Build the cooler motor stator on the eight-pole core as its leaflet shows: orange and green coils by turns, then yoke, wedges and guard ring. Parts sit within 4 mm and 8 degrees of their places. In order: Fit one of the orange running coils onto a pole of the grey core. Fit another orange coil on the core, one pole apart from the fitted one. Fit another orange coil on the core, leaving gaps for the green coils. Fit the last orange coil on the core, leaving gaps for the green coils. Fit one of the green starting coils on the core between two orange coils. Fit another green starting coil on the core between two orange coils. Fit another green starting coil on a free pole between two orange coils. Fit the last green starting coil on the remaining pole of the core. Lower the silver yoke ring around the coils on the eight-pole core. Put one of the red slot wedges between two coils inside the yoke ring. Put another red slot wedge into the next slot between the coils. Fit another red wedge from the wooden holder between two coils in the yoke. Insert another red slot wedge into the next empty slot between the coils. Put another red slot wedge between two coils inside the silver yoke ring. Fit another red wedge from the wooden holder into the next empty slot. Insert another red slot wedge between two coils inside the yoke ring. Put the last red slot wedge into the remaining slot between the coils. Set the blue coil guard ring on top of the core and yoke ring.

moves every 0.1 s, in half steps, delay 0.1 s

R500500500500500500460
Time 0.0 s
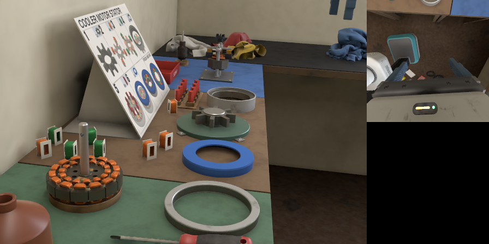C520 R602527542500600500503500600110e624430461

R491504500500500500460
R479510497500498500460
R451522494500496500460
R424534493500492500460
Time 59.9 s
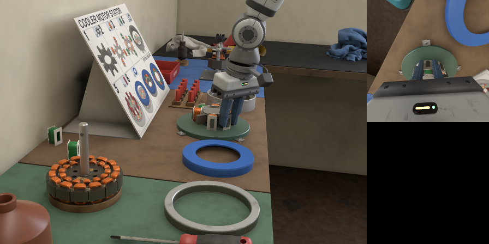C520 R529589495490599514418500442023e574450466

hold
hold
hold
hold
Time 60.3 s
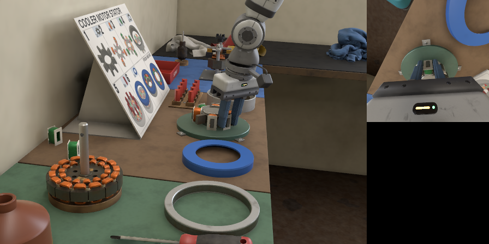C520 R528589496490599514418500442027e574450466

hold
R501488498
R501478498
R502462496
R503456495
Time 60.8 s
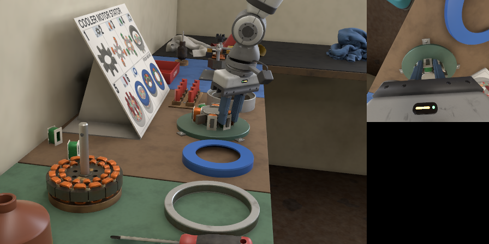C520 R529585495490599514418500442027e576448465

R493452492
R480456487500498500509
R450470475505494503500
R422486464511488508500
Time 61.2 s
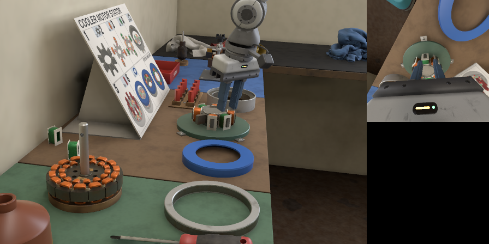C520 R524577493489598515419500441032e580444461

R401500453515484510500
R392502448514484512500
R390502447512484511500
R390500447511484513500
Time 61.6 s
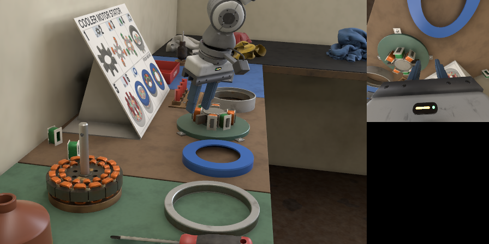C520 R504577483480595523426501433036e571449454

R388500450513484514500
R385500456512484516500
R382500461514482517500
R381500467514482517500
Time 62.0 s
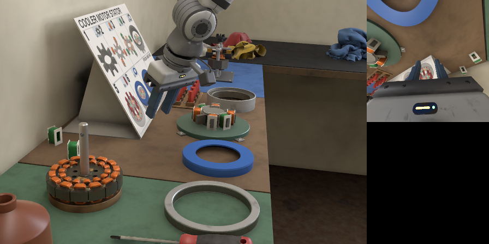C520 R481577474468591528434500425036e561456447

R378500472514482517500
R377500479513482518500
R376500485512480520500
R380500487512480520500
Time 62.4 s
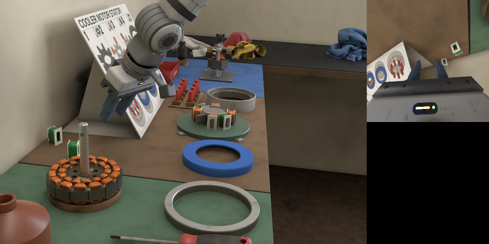C520 R456577469454583531444500417036e552466444

R396504491511482517500
R417512494508486514500
R449522497504492509500
R477528501
